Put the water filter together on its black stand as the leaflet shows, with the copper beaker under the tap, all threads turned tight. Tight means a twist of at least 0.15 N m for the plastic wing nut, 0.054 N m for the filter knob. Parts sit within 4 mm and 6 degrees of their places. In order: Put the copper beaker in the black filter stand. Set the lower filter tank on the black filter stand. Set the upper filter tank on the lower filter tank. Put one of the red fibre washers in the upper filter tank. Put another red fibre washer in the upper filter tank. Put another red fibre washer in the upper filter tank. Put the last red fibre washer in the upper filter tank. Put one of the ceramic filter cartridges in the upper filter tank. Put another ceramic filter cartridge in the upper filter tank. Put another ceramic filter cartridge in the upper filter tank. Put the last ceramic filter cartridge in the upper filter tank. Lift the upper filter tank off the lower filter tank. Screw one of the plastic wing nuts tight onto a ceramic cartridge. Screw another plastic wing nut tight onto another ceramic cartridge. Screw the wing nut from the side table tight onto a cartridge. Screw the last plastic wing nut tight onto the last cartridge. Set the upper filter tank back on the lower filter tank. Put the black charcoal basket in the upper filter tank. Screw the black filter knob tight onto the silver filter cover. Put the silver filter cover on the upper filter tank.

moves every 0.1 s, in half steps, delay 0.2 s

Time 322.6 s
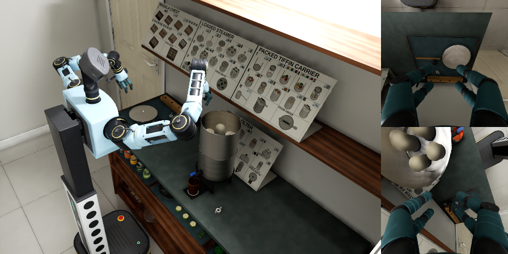C538 R522709566507598520402510486044t519470631i519530631m481530631r481471631e502689487 L412746652523596519436500577043t519529631i519470631m481471630r481529631e325712645

B500500497
B499500488
B497499474
B496499459
B495499447
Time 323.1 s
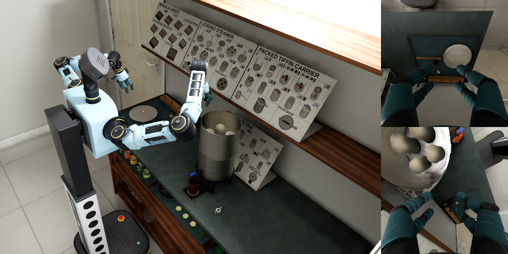C538 R522709563508598520401510488044t519470631i519530631m481530631r481471631e502689486 L414746652523596518438500578043t519529631i519470631m481471630r481529631e327712646

B494499437
B493498430
B492498424
B492499421
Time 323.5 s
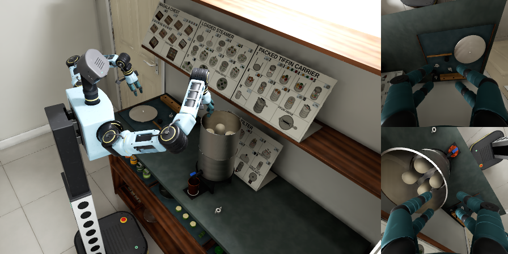C538 R524709539511598519401510503044t519470631i519530631m481530631r481471631e493689469 L432746644526596514451500587043t519529631i519470631m481471630r481529631e342712652

B492499421
B492499424
B493499430
B494499438
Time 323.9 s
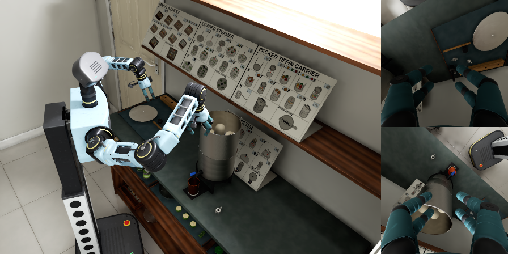C538 R520709506515598516404510526044t519470631i519530631m481530631r481471631e474689445 L453746629528596508472500596043t519529631i519470631m481471630r481529631e367712657

B495499448
B496499460
B498499474
B499500488
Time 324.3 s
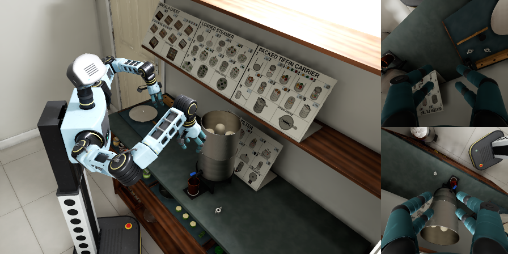C538 R512709482517598513410510542044t519470631i519530631m481530631r481471631e455689428 L467746615529596503488500599043t519529631i519470631m481471630r481529631e389712656

hold
hold
hold
hold
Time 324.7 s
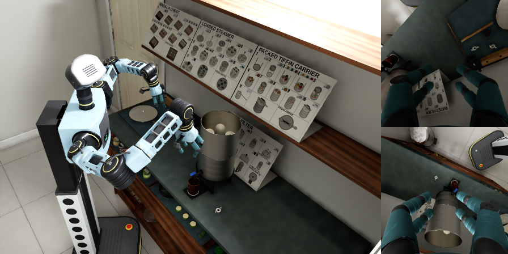C538 R510709478518598513411510545044t519470631i519530631m481530631r481471631e449689425 L470746612529596502492500600043t519529631i519470631m481471630r481529631e395712656

hold
R502500510498492500500t500504500i500496500m500496500r500504500
R509502528496482498500t500505500i500495500
R520506563492462496500m500496500r500504500
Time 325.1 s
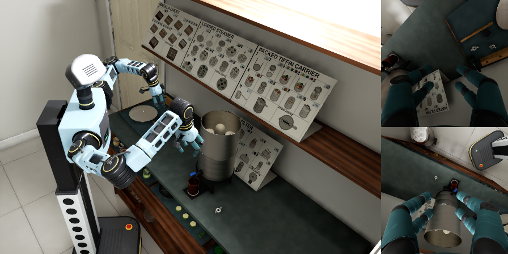C538 R510709478518598513411510544044t519470631i519530631m481530631r481471631e449689425 L470746612529596502492500600043t519529631i519470631m481471630r481529631e394712656

R533510593488446494500t500501500i500498500m500498500
R543512621486428490500t500506499i500490498m500490498r500510498
R550514639484418486500t500503499i500496499m500496499r500504499
R550514643486414484500t500509498i500487497m500488497r500513497
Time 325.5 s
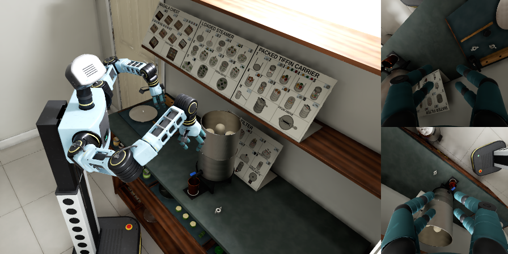C538 R514710489517598512404514523035t519474631i519526631m481526631r481475631e454688431 L470746612529596503492500600043t519529631i519470631m481471630r481529631e394712656

R548514639489414482500t500498501i500503501m500503501r500497501
R544514629491420482500
R541512615493428482500i500507502r500493502
R531510591496442486500
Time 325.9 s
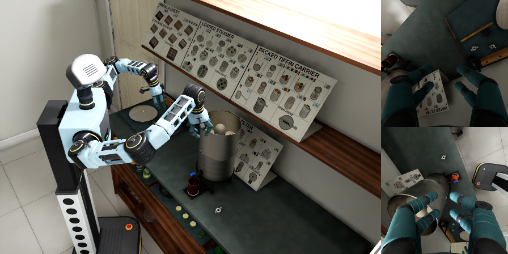C538 R523713513519597512406521473023t519479630i519519630m481519629r481482630e463687451 L470746612529596502492500600043t519529631i519470631m481471630r481529631e394712656

R522506565498458488500
R511502534500476492500
R504500512
R500500500
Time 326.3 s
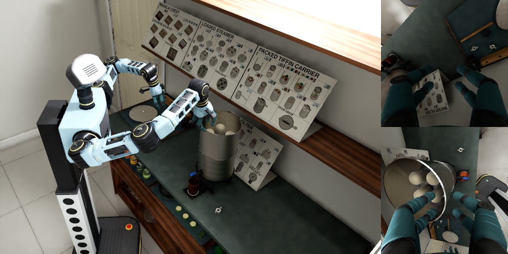C538 R529714528521596516422526444032t519476631i519524631m481524631r481476631e467688467 L470746613529596502492500600043t519529631i519470631m481471630r481529631e394712656

hold
hold
hold
hold
hold
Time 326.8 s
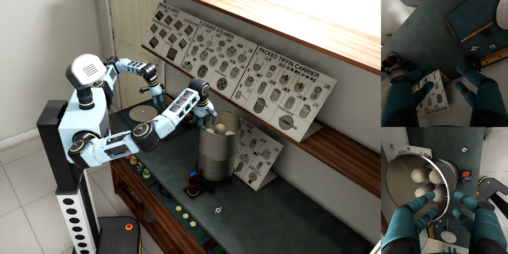C538 R529715529522596517424528442032t519476631i519524631m481524631r481476631e467688468 L470746612529596502492500600043t519529631i519470631m481471630r481529631e394712656

R496498494
hold
hold
hold
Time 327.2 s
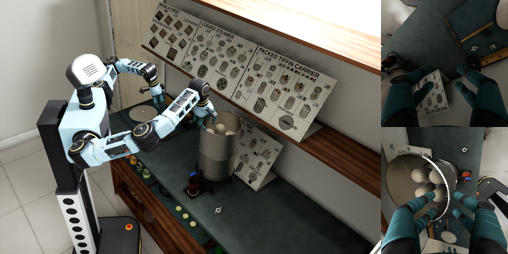C538 R529715529522596517423528442032t519476631i519524631m481524631r481476631e467688468 L470746612529596502492500600043t519529631i519470631m481471630r481529631e394712656

hold
R498512498
R498526498
R498548498
R498566500
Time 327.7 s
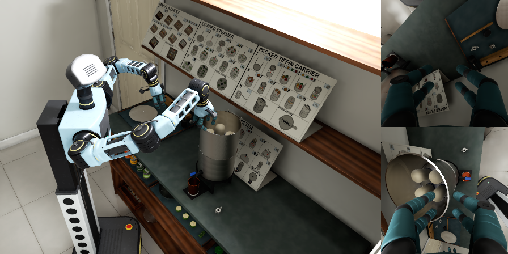C538 R529715529522596517423528442032t519476631i519524631m481524631r481476631e467688468 L470746612529596502492500600043t519529631i519470631m481471630r481529631e394712656

R496578500
R496582500
R496582498
R496576498
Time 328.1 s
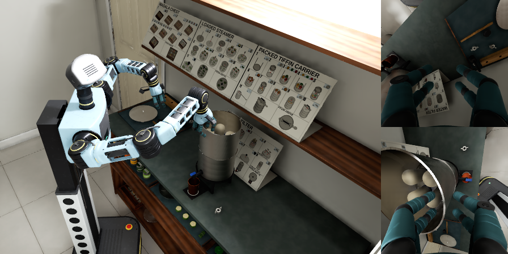C538 R529727529522596517423528442032t519476631i519524631m481524631r481476631e468692465 L470746612529596502492500600043t519529631i519470631m481471630r481529631e394712656

R496562496
R496542498
hold
R498508498
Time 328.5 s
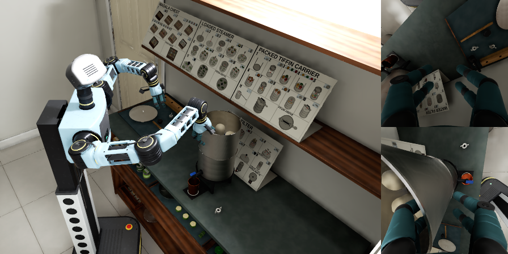C538 R529739530522596517423528442032t519476631i519524631m481524631r481476631e470698461 L470746612529596502492500600043t519529631i519470631m481471630r481529631e394712656

hold
hold
hold
Rt500505500i500495500m500496500r500505500
hold
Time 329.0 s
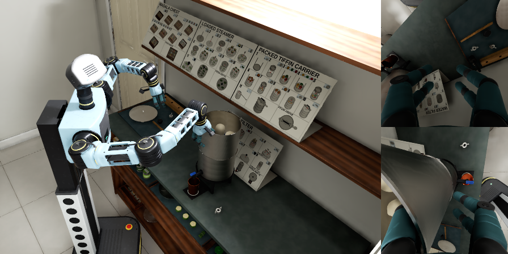C538 R529741530522596517423528442032t519476631i519524631m481524631r481476631e470699461 L470746612529596502492500600043t519529631i519470631m481471630r481529631e394712656

Rt500505500i500495500r500505500
Rt500505500i500495500m500496500r500505500
Rt500505500i500495500m500496501r500505500
Rt500505500i500495500r500505500
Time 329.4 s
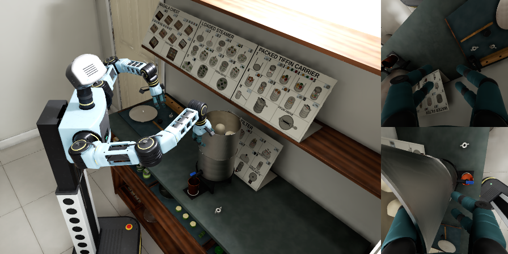C538 R529741530522596517423528442022t519481631i519519631m481520631r481481631e470699461 L470746612529596502492500600043t519529631i519470631m481471630r481529631e394712656

Rt500505500i500495500m500496500r500505500
Rt500505500i500495500m500495500r500505500
Rt500505500i500495500m500494500r500505500
Rt500501500i500495500m500495500r500505500
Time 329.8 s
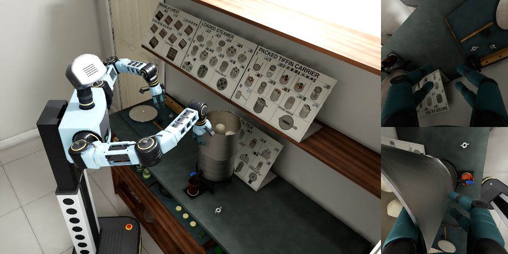C538 R529741530522596517423528442011t519487631i519514631m481516631r481486631e470699461 L470746612529596502492500600043t519529631i519470631m481471630r481529631e394712656

Ri500495500m500495500r500505500
Ri500495500m500494500r500500499
Ri500499500r500499500
Rm500495500
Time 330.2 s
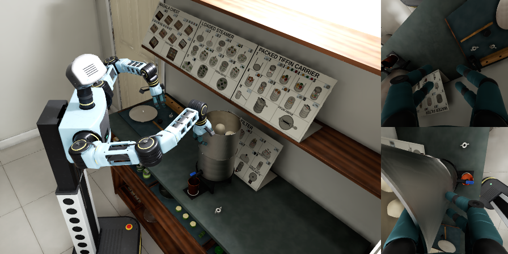C538 R529741530522596517423527442004t519489631i519509631m481510631r481491631e470699461 L470746612529596502492500600043t519529631i519470631m481471630r481529631e394712656

Rt500512495i500483491m500484492r500519492
Rt500523488i500467478m500469479r500534478
Rt500529480i500459464m500460464r500543464
Rt500527481i500460465m500461465r500541465
Ri500461466m500462466
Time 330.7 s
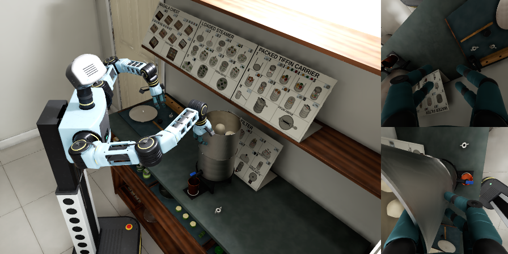C538 R529741530522596516423527442000t519492630i519506631m481506631r481492631e470699461 L470746612529596502492500600043t519529631i519470631m481471630r481529631e394712656

Rt500526482
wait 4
R498496496
hold
hold
R498494496502500496500
R498492498
R498488498504500494500
R498484498506500492500
R496474498506500492500
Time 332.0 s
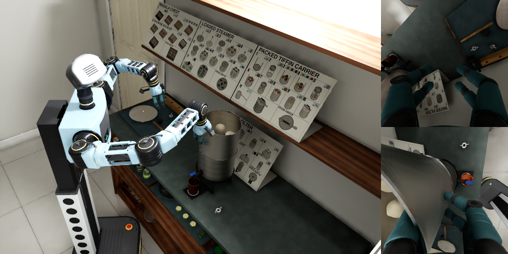C538 R529741530522596516423527442000t519492630i519505630m481506630r481493631e470699461 L470746612529596502492500600043t519529631i519470631m481471630r481529631e394712656

R494466498506500492500
R490454496e494478492
R488446494
R488428492506500490500t500525483m500460465
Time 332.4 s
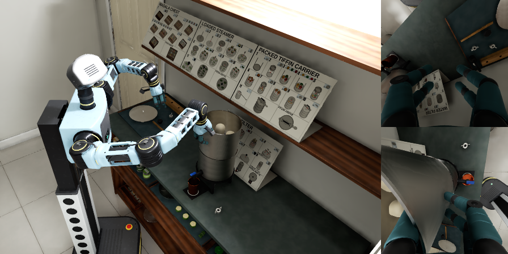C538 R530739530522596517424528442000t519493630i519506630m481507631r481494630e470699460 L470746612529596502492500600043t519529631i519470631m481471630r481529631e394712656

R488422494
R480414495506494492500
R466416499506486492500
R446414500506474492500
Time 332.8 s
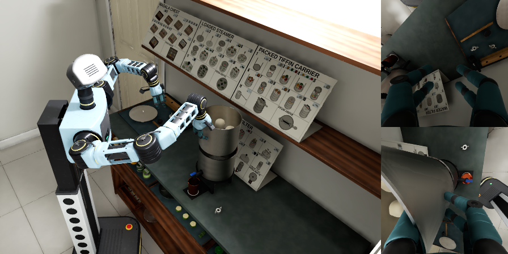C538 R529730529523596518424529442000t519493630i519506630m481507631r481494630e468694460 L470746612529596502492500600043t519529631i519470631m481471630r481529631e394712656

R428414500506464492500
R416418500506458494500
R412420500506458494500
R410420501506456494500
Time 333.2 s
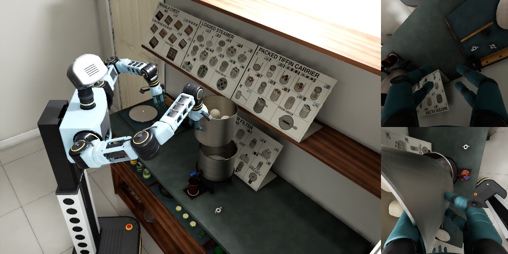C538 R522717529522596520432530433000t519493630i519506630m481507631r481494630e466689459 L470746612529596502492500600043t519529631i519470631m481471630r481529631e394712656

R410420501506456494500
R410420501506456496500
R412422502508456496500
R410420501508456498500
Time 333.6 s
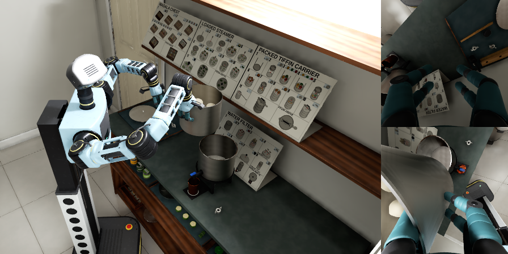C538 R507705530516596525450530418000t519493630i519506630m481507631r481494630e464685455 L470746612529596502492500600043t519529631i519470631m481471630r481529631e394712656

R410418501508454498500
R406416501508454498500
R408418501508454498500e484472504
R412420502508456498500e478466501
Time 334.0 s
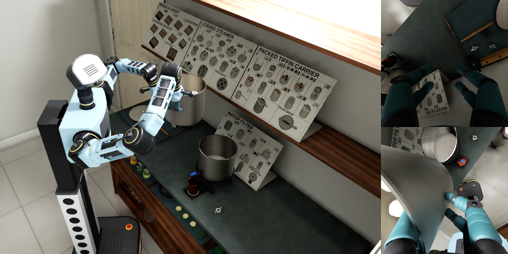C538 R493693531509596528472529408000t519493630i519506630m481507631r481494630e461680455 L470746612529596502492500600043t519529631i519470631m481471630r481529631e394712656

R418426502508460498500e474464501
R434438500510466500500e474466499
R450454499510476500500e476472495
R472470497510486500500e484484492
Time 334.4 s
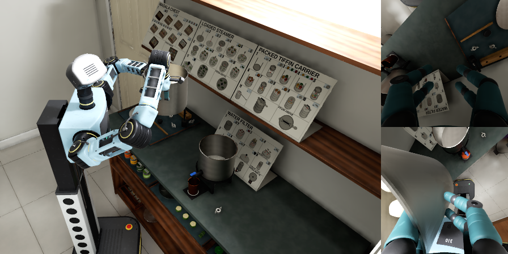C538 R478681532502596529497529404000t519493630i519506630m481507631r481494630e458674457 L470746612529596502492500600043t519529631i519470631m481471630r481529631e394712656

Re492494490
hold
hold
hold
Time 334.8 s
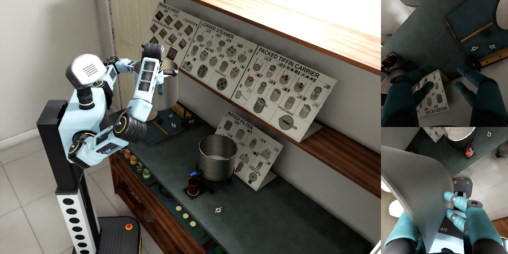C538 R472676532499596529508529405000t519493630i519506630m481507631r481494630e455670458 L470746612529596502492500600043t519529631i519470631m481471630r481529631e394712656

R494490496
Rt500525484i500461467m500460464 L494498498t500496500i500505500m500504500r500496500
L494504506500496500500t500499500i500502500m500502500r500498500
L491514518500490502500t500494499i500510498m500509498r500491498
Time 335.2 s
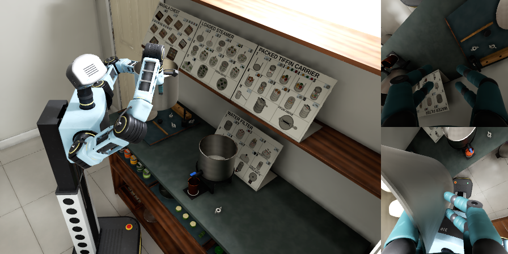C538 R472676532499596529508529405000t519493630i519506630m481507631r481494630e454670458 L470746612529596502492500600043t519529631i519470631m481471630r481529631e394712656

L487532542500478504500t500496500i500505500m500504500r500496500
L480550563500468508500m500503501r500496501
L476566585498458510500t500497501i500503501m500502501r500497501
L471576599498452510500t500497501m500503501r500497501
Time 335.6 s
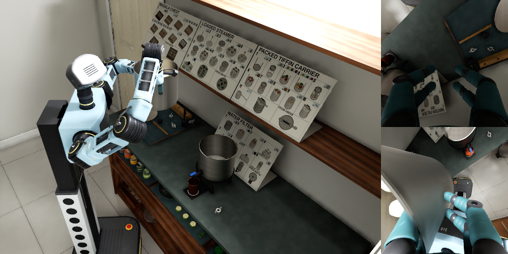C538 R472676532499596529508529405000t519493630i519506630m481507631r481494630e454670458 L469749615528596504487500599031t519525630i519477630m481476630r481524630e392713656

L469584607496448510500t500498500i500503500m500503500r500497500
L469586609496446510500t500492497i500513496m500513496r500487496
L471588609496446512500t500497499i500504499m500503499r500496499
L473588607496446512500t500492498i500511496m500511496r500489496e484506496
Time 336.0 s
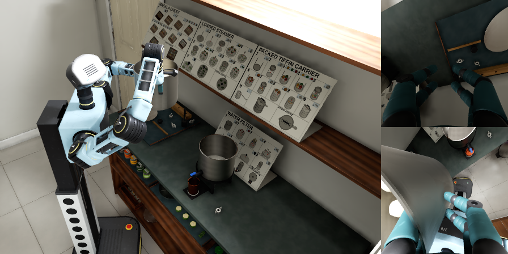C538 R472676532499596529508529405000t519493630i519506630m481507631r481494630e454670458 L465761631521597508461501592026t519521631i519480631m481479631r481521631e382716655

L481586606496446510500t500503502i500494502m500495502r500505502e502504500
L493584602494444508500i500494502m500495502e520508503
L513576602494444508500e550500509
L535566605492446508500
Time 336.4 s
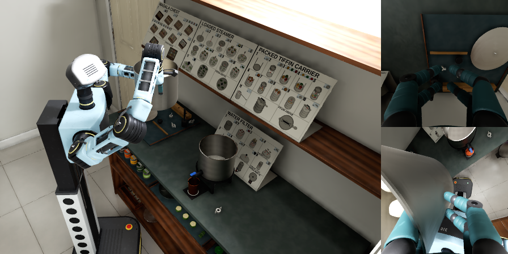C538 R472676532499596529508529405000t519493630i519506630m481507631r481494630e454670458 L461776650512599509435501576011t519515629i519488629m481487628r481512629e378717654

L555552610492446506500
L569544612492446504500
Rm500460462 L571542608492448504500
L567544600492452502500
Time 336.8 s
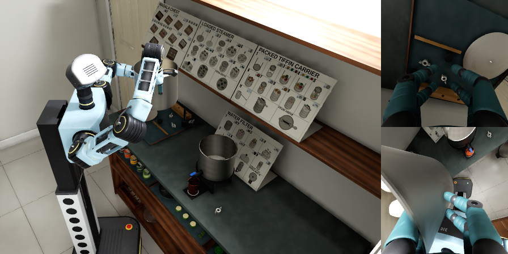C538 R472676532499596529508529405000t519493630i519506630m481507631r481494630e454670458 L465789668504600506414500551023t519520631i519481631m481481631r481519631e389716656

L556548580496462500500
L540552557498472500500
L523548531500484498500
L512538512
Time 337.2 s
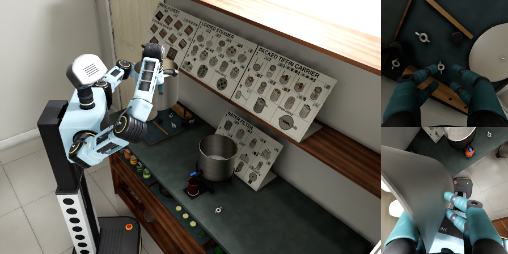C538 R472676532499596529508529405000t519493630i519506630m481507630r481494630e454670458 L476797686500600500403500525023t519520631i519481631m481480631r481519631e410717654

L504522500
hold
L498500496
hold
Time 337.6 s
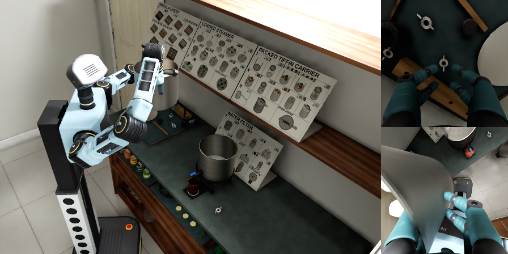C538 R472676532499596529508529405000t519493630i519506630m481507630r481494630e454670458 L479805690500600500402500518023t519520631i519481631m481480631r481519631e419721650

hold
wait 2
L496494494
L496492494
hold
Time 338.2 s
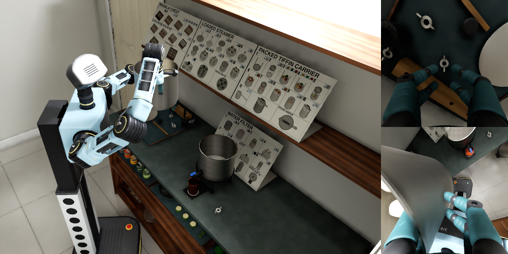C538 R472676532499596529508529405000t519493630i519506630m481507630r481494630e454670458 L480805690500600500402500518023t519520631i519481631m481480631r481519631e419722650

hold
Rt500524485
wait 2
L496512496t500499500i500501500m500501500r500498500
L496528496t500494498i500508498m500508498r500492498
L498550494t500496500i500504500m500504500r500497500
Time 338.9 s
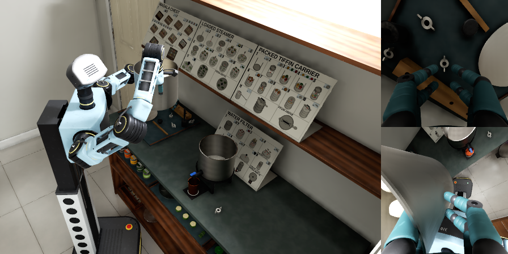C538 R472676532499596529508529405000t519493630i519506630m481507630r481494630e454670458 L480805690500600500402500518023t519520631i519481631m481480631r481519631e419721651

L498564494t500495499i500508498m500507498r500493498
L498564494t500500501i500499501m500500501r500501501
L496556496t500495499i500507498m500507498r500492498
L496540496t500501500i500497501m500498501r500502501
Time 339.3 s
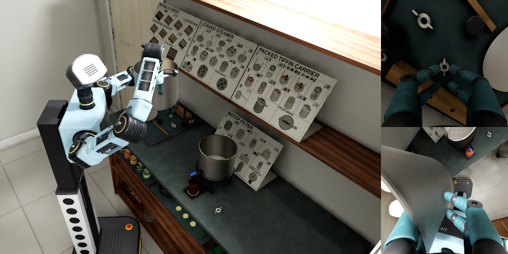C538 R472676532499596529508529405000t519493630i519506630m481507630r481494630e454670458 L480812690500600500402500518013t519515631i519486630m481485630r481514630e422725649

L496526496t500501500
L496512496
Lr500503501
hold
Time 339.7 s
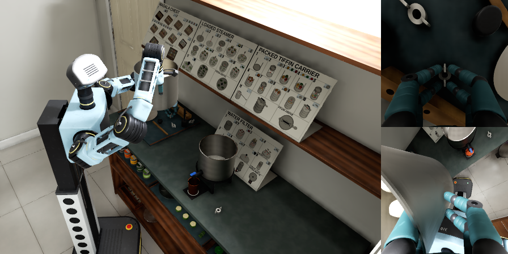C538 R472676532499596529508529405000t519493630i519506630m481507630r481494630e454670458 L480821690500600500402500518012t519514630i519487630m481487630r481513630e427731645

hold
Lt500496500i500504500m500504500r500495500
hold
Li500505500r500495500
Lt500496500i500505500m500504500r500495500
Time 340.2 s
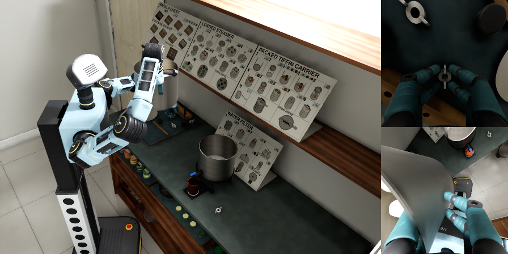C538 R472676532499596529508529405000t519493630i519506630m481507630r481494630e454670458 L480822690500600500402500518012t519514631i519486631m481486631r481514631e427732645

Lt500496500i500504500m500504500r500495500
Lt500496500i500505500m500504500r500495500
Lt500496500i500505500m500502500r500498500
Ri499461467m499460462r499540464 Lt500497499i500505498m500505498r500494497
Lt500492496i500514493m500514493r500485492
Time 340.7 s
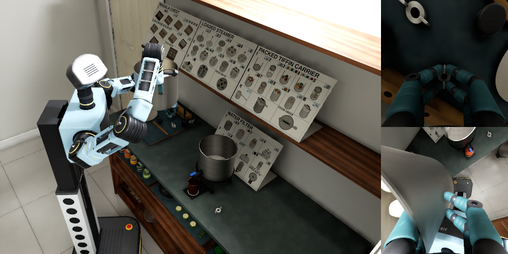C538 R472676532499596529508529405000t519493630i519506630m481507630r481494630e454670458 L480822690500600500402500518001t519509631i519491631m481490631r481508632e427732645

Lt500487493i500522487m500522488r500477487
Lt500486492i500522487m500523487r500477487
Lr500478487
hold
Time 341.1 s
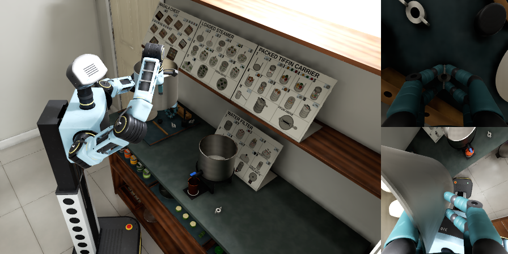C538 R472676532499596529508529405000t519493630i519506630m481507630r481494630e454670458 L480822690500600500402500518000t519507630i519493631m481492630r481506631e427732645

hold
hold
L496486496
L496472496
L496454492
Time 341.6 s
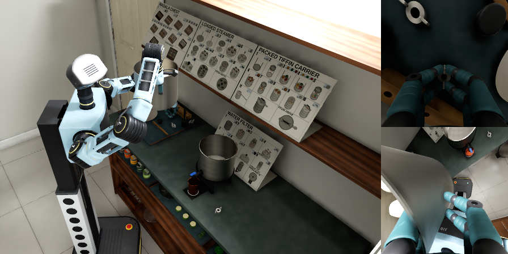C538 R472676532499596529508529405000t519493630i519506630m481507630r481494630e454670458 L480822690500600500402500518000t519507630i519493631m481492630r481506631e427732645

L496442484496500502500
L499440460488500506500
L504446430478502507500
L507466390466504513500
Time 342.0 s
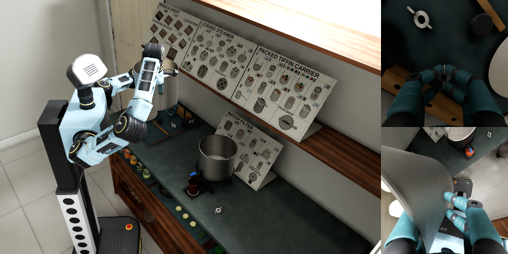C538 R472676532499596529508529405000t519493630i519506630m481507630r481494630e454670458 L480815689500600499402500518000t519507630i519493631m481492630r481506631e424727648

L510484356458506517500e522494489
L509496334449506521500
L509498326445508520500
Rt501524486i499461468m499459462r499540464 L503494328445508520500
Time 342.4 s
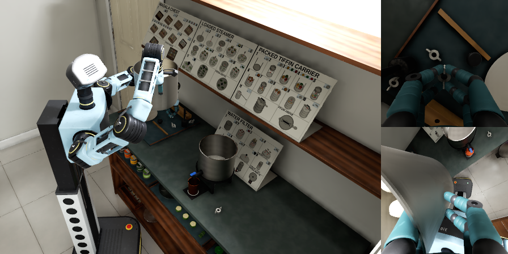C538 R472676532499596529508529405000t519493630i519506630m481507630r481494630e454670458 L482810670492598480402497521000t519507630i519493631m481492630r481506631e423724649

L499488332445510520500
L495478334445512520500
L489472334443514520500
L487464332441514522500
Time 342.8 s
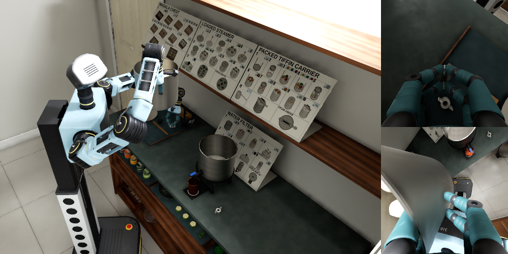C538 R472676532499596529508529405000t519493630i519506630m481507630r481494630e454670458 L483809642480586453404492527000t519507630i519493631m481492630r481506631e428726646

L483458331439514522500
L479448333439516524500
L475438337437516524500
L470432345437518524500
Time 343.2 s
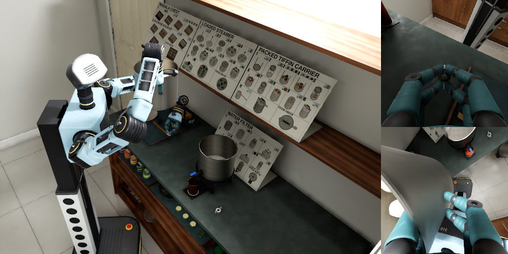C538 R472676532499596529508529405000t519493630i519506630m481507630r481494630e454670458 L481802614465563431408491538000t519507630i519493631m481492630r481506631e432730642

L468426353437518524500t500488494i500522487
L466418359435518526500e527530463
L464408361431518528500
L462396367427518532500
